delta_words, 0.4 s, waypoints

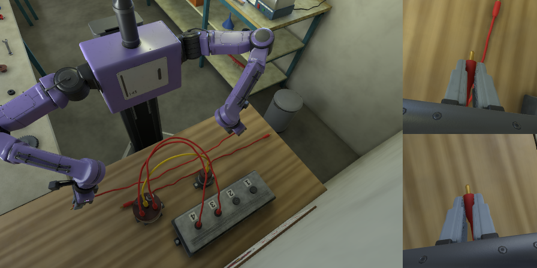R -399 871 219, -43 86 -27, -48 3 88, 14. L 235 852 561, 44 86 26, 58 -5 -81, 14. Base. Camera 988, 6 85 53, 100 -7 0

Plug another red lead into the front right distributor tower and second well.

R right 30 up 51 near 1 tipaway 10 cw 4 tipright 24 close 14 L right 47 up 64 near 90 tipnear 19 ccw 7 tipleft 18 close 14 B500500500
